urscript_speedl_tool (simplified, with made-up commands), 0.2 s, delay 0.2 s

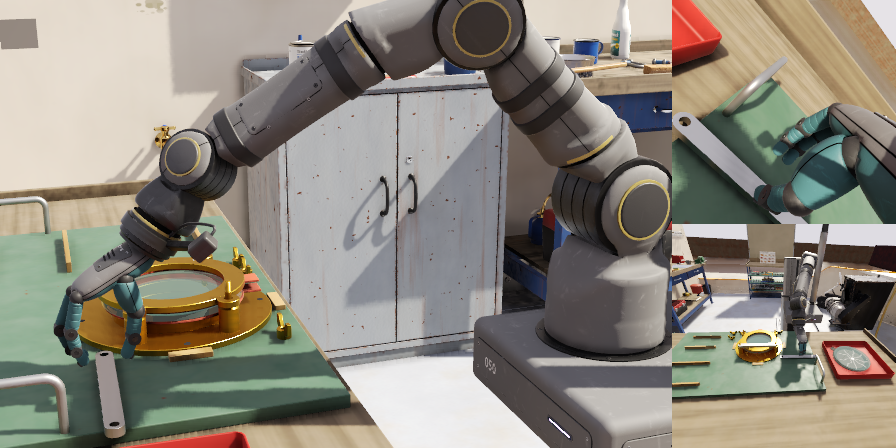R -244 409 921, -2 100 -1, -96 -2 -29, 32, tips 12 17 104, 17 62 106, 4 62 106. Base. Camera 476, 0 29 96, 100 1 0

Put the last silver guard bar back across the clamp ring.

speedl(in_tool([-0.001, 0.000, 0.055, 0.00, 0.00, 0.00]), a=5)
rq_move(154)
set_thumb([0.000, 0.000, 0.000])
set_index([0.000, 0.000, 0.000])
set_middle([0.000, 0.000, 0.000])
set_base([0.000, 0.000, 0.00])
